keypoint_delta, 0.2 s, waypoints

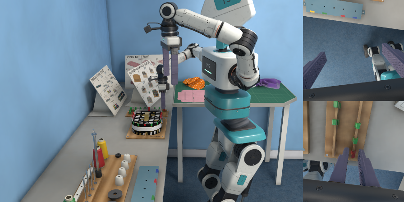R 51 740 1960, 1 100 0, 10 0 100, 21. L 63 327 1197, 0 100 0, -18 0 98, 128. Base. Camera 790, -1 34 94, 100 4 0

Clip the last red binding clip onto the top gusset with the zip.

R500506500500500500500500500 L500500500 B500500500
